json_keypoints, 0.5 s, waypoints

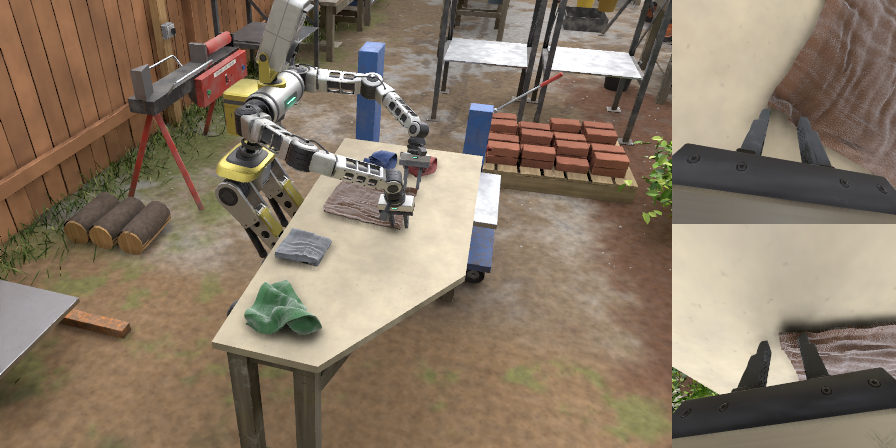R 585 -229 786, 11 32 -94, -99 0 -12, 36. L 573 37 786, 3 -41 -91, -98 -19 5, 36. Base. Camera 831 -1738 1803, -25 79 -56, 95 30 1
{"right": {"points": [571.5, -267.9, 898.5, 612.9, -229.0, 789.1, 557.3, -229.2, 782.4]}, "left": {"points": [568.6, 85.7, 895.5, 545.3, 31.3, 787.5, 600.1, 42.1, 784.7]}, "base": [0.0, 0.0, 0.000]}

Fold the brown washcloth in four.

{"right": {"points": [588.1, -258.7, 926.3, 623.8, -228.5, 812.3, 568.0, -230.4, 808.1]}, "left": {"points": [585.2, 82.6, 918.8, 564.7, 30.0, 809.2, 620.0, 38.2, 809.2]}}
